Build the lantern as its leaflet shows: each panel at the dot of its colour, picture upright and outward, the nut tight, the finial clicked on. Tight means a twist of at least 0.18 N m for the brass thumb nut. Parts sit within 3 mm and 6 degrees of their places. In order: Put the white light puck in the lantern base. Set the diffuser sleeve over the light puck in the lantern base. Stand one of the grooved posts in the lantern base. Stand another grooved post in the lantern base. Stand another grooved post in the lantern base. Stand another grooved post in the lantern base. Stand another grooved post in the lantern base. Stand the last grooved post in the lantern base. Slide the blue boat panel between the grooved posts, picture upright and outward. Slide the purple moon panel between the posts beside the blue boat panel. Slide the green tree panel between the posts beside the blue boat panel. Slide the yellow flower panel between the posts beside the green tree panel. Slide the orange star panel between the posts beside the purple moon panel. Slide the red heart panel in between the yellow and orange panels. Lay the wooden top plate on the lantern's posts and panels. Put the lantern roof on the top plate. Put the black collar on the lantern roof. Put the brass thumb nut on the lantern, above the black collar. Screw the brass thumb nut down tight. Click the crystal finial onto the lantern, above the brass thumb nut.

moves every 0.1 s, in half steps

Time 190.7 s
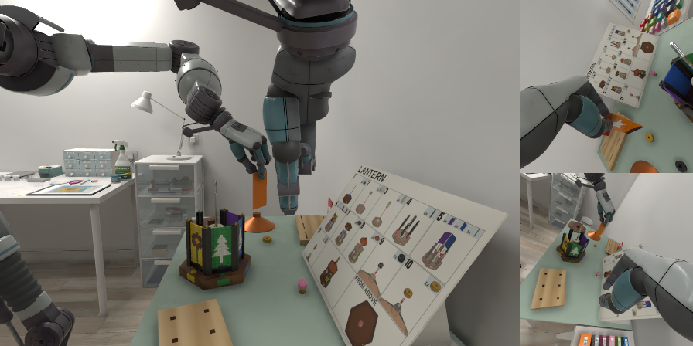C511 R509524333499600501520500598004t522541653i524575655m509554593e406453269 L498538450536590525420516558000t522453652i526435654m509445579e423439548

L417458438500538500500e481466515
L417464438500538500500e487472507
L417470438500540500500e489476506
L417478438500538500500e494480500
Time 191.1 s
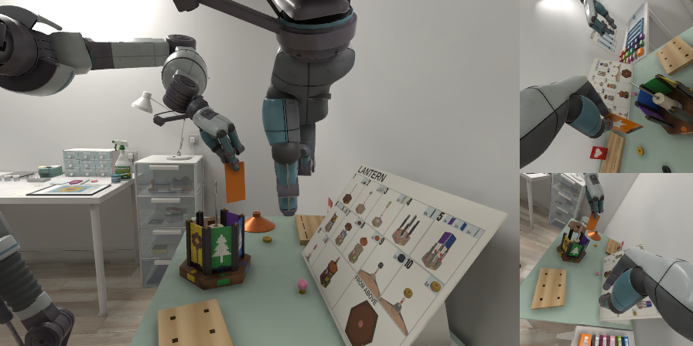C511 R509524332499600501520500598004t522541653i524575655m509554593e406453269 L483530438543589516437517576000t522453652i526435654m509445579e420433551

L418490443500536500500e499490499
L440508456500528500500e506506494
L465522473500518500500e507518499
L485520487499508501500t503487496i501512496e506516497
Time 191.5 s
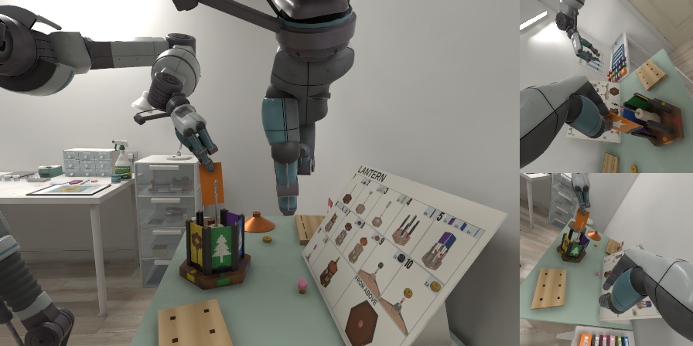C511 R509523332499600501520500598004t522541653i524575655m509554593e406453269 L468530427546589506456517588000t522453652i526435654m509445579e421434550

hold
hold
hold
L500506500497496500500
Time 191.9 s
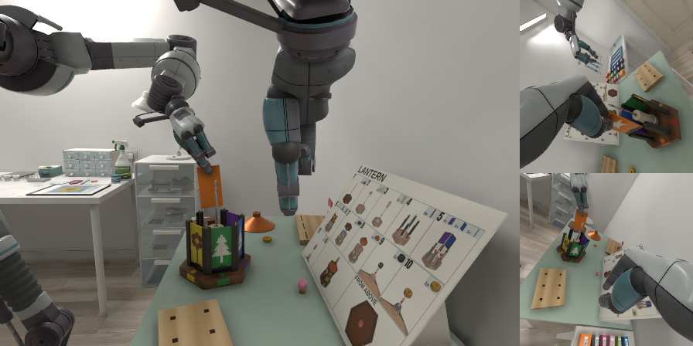C511 R509523333499600501520500598004t522541653i524575655m509554593e406453269 L468531426546589505457517589000t522453652i525435655m509445579e421434550

L503510500494492500500
L503514500496494499500
L500512500
L496508499
